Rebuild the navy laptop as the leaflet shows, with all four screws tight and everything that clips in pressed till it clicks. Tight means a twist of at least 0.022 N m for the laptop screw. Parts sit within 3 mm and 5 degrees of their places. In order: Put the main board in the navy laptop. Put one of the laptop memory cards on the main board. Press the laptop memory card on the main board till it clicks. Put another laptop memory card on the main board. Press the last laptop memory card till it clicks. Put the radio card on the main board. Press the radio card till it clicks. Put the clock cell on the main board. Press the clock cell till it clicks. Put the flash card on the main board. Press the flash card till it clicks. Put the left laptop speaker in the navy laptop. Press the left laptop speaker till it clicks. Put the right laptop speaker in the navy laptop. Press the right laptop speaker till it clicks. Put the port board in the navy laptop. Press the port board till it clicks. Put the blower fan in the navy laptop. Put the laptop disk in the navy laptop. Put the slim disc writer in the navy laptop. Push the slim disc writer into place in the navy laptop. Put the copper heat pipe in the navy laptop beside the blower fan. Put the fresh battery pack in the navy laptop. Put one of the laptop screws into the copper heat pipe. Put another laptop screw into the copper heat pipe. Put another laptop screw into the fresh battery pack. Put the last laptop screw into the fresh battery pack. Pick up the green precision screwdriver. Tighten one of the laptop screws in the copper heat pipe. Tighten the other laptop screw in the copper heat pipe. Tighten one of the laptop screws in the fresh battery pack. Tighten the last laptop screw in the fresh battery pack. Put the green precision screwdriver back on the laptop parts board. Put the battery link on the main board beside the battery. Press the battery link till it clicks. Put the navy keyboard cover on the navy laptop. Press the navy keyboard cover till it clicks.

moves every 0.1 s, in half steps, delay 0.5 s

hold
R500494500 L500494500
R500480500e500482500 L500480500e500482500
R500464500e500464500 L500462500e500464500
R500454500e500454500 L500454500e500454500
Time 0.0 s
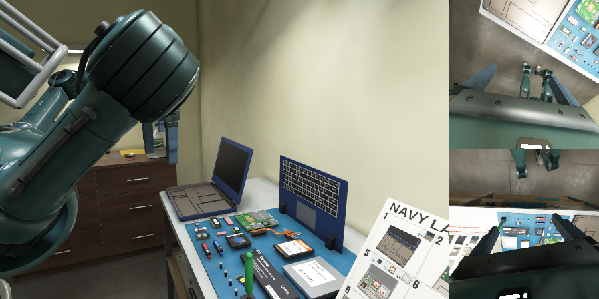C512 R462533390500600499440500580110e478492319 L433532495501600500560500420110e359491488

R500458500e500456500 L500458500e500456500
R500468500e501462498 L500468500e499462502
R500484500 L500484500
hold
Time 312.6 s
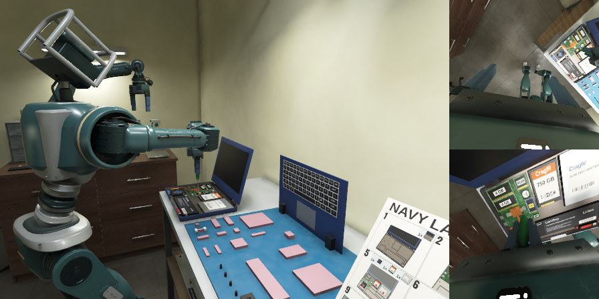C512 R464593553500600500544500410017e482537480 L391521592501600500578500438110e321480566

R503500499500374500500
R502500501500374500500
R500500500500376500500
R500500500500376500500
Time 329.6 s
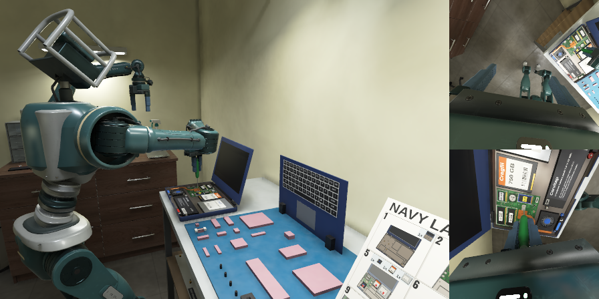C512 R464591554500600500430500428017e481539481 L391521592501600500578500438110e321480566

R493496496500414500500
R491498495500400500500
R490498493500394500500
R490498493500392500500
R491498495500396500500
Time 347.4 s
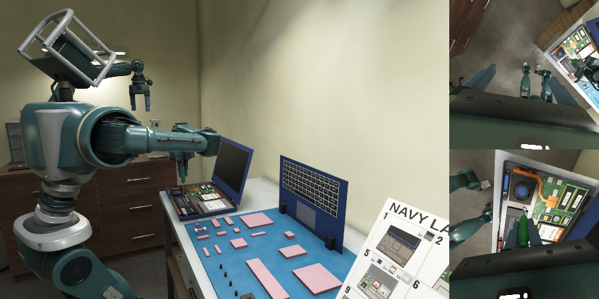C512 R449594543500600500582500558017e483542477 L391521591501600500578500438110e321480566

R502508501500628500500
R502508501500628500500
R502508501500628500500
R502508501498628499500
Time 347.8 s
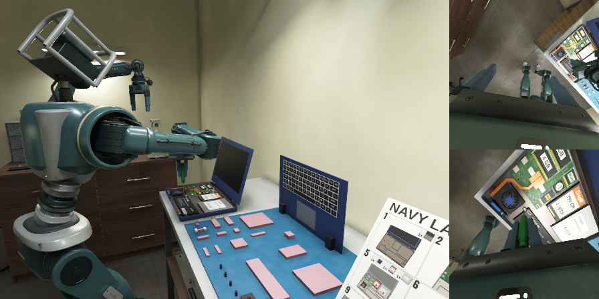C512 R448594544500600500596500472017e483544477 L391521591501600500578500438110e321480566

R502508501498628499500
R502508501500620500500e498510499
R501508498500578500500e499508497
Re499506497
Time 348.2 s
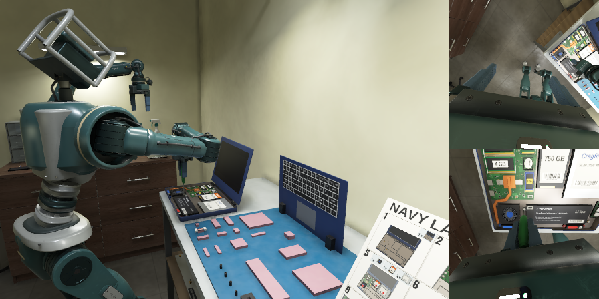C512 R449594544499600500538501408017e482547477 L391521591501600500578500438110e321480566

hold
hold
R500500500
R500494500499494502500
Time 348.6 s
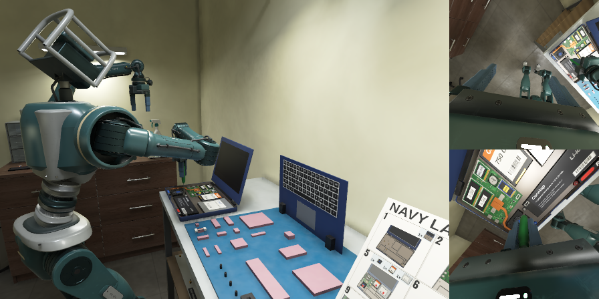C512 R449594544500600500456500410017e481549477 L391521591501600500578500438110e321480566

R500492500500452500500
R501494498500406500500
R501498498500382500500
R501500498500376500500
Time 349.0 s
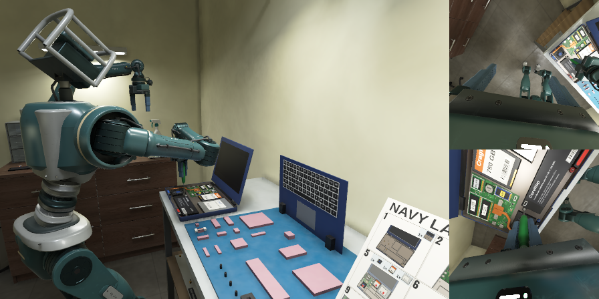C512 R449594544500600500451500413017e481549477 L391521592501600500578500438110e321480566

R500500500501374498500
R498500499501376498500
R498500499500376500500
R500500500500374500500
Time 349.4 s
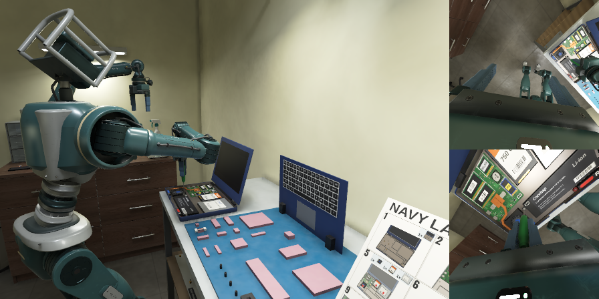C512 R449593544500600500505500400017e482547477 L391521592501600500578500438110e321480566

R503500499500374500500
R501500498500376500500
R500500500501376498500
R500500500501374498500
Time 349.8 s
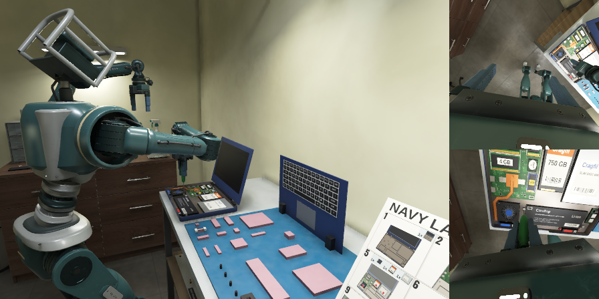C512 R449593544500600500581500441017e483544477 L391521592501600500578500438110e321480566

R502500501500374500500
R503500499500374500500
R502500501500376500500
R500498500500376500500
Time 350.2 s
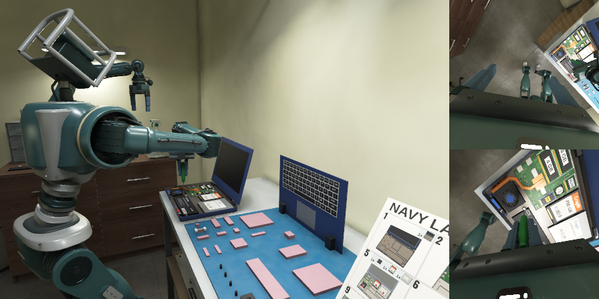C512 R449593544500600500596500527017e483542477 L391521592501600500578500438110e321480566

R500500500500376500500
R502500501500374500500
R501500503500374500500
R499500502501374498500
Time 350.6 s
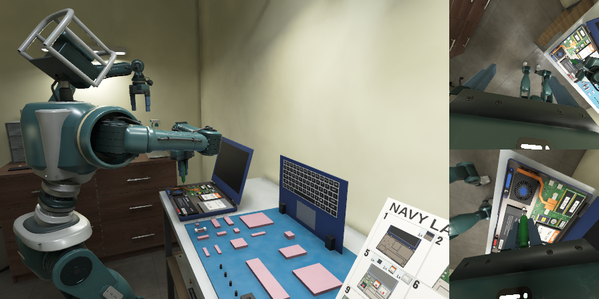C512 R449593544500600500539500592017e484539477 L391521592501600500578500438110e321480566

R499500502501374498500
R500500500501376498500
R499500502500376500500
R499500502500384500500
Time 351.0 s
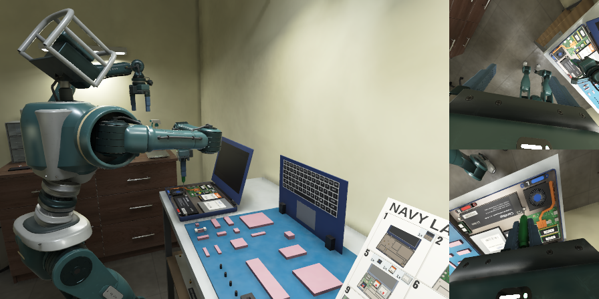C512 R449593544500600500452500588017e484538477 L391521592501600500578500438110e321480566

R499506502500424500500
R500512500500478500500
R501510498500544500500
R501504498500596500500
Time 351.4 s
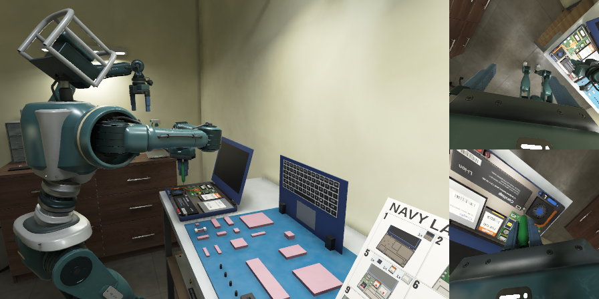C512 R449593544500600500402500518017e484537477 L391521592501600500578500438110e321480566

R500502500500620500500
R502502501500626500500
R501502498500626500500
R501502498500626500500
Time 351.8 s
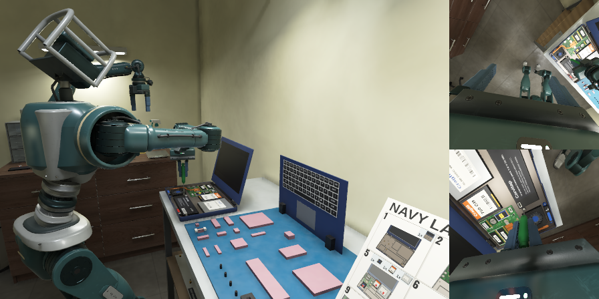C512 R449594544499600500400499497017e484537477 L391521592501600500578500438110e321480566

R501502498500626500500
R501502498499624502500
R501502498500624500500
R500502500500626500500
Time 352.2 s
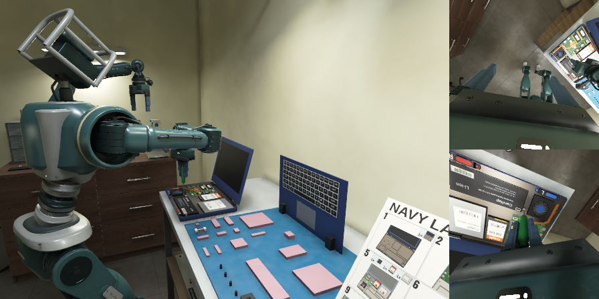C512 R449594544500600500434500575017e484538477 L391521592501600500578500438110e321480566

R498502499500626500500
R498502499500626500500
R498502499500624500500
R500502500502624501500
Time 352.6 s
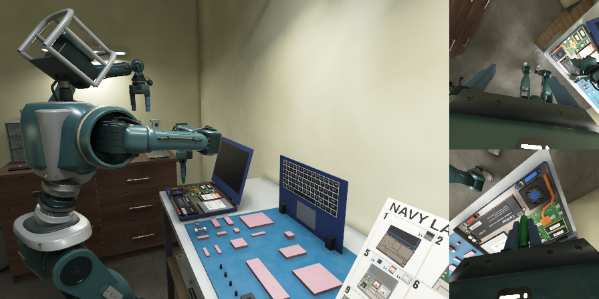C512 R449594544500600500517500598017e484540477 L391521592501600500578500438110e321480566

R499502502502624501500
R499502502500626500500
R499502502500626500500
R499502502500626500500
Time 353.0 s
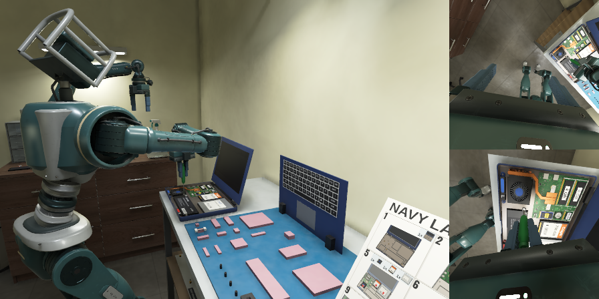C512 R449594543500600500588500547017e483542477 L391521592501600500578500438110e321480566

R499502502502624501500
R501502503502624501500
R501502503500624500500
R501502503500626500500
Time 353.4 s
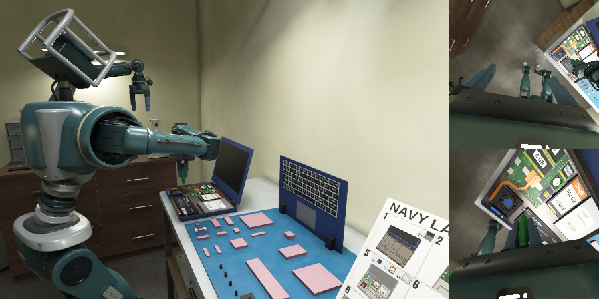C512 R449594544500600499592499460017e482545477 L391521592501600500578500438110e321480566

R502502501500626500500
R502502501502618501500
R502502501500576500500
hold
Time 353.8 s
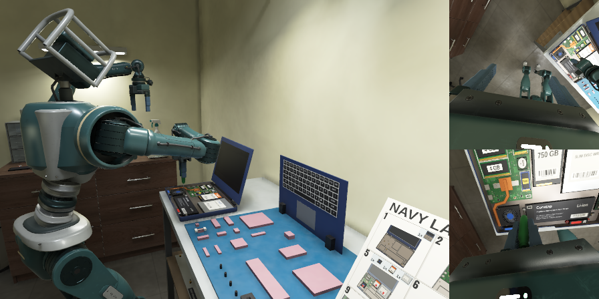C512 R449594544500600500527500404017e482548477 L391521591501600500578500438110e321480566

hold
R502502501500500500500
hold
R500498500
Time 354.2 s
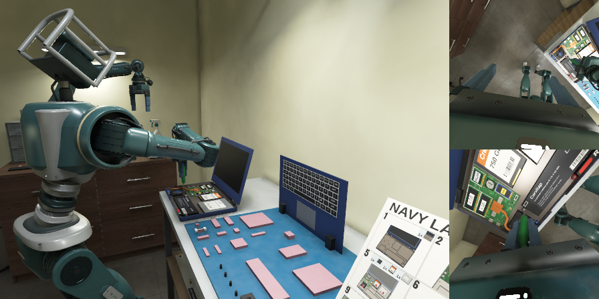C512 R449594544500600500452500412017e481551477 L391521592501600500578500438110e321480566

R500494500501492498500
R500492500501450498500
R500494500500404500500
R498498499500380500500
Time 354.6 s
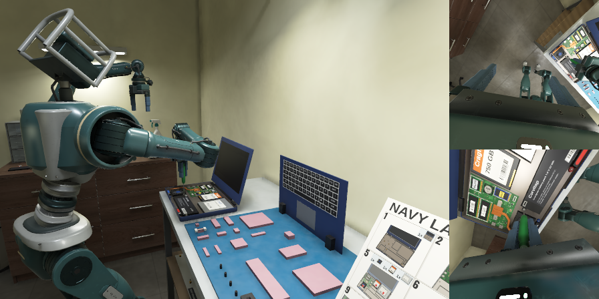C512 R449594544499600500450499413017e481551477 L391521592501600500578500438110e321480566

R500500500500376500500
R501500498500374500500
R501500498500374500500
R500500500503374499500
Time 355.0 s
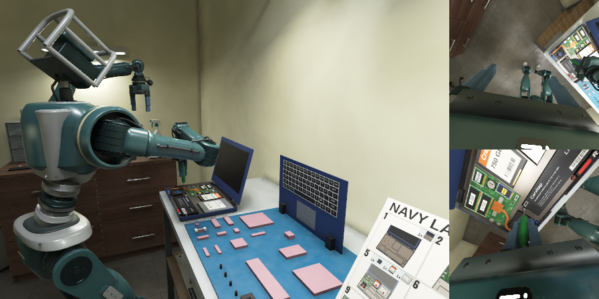C512 R449593544500600500482500402017e481549477 L391521592501600500578500438110e321480566

R500500500500376500500
R500498500500376500500
R500500500500374500500
R501500498501374498500
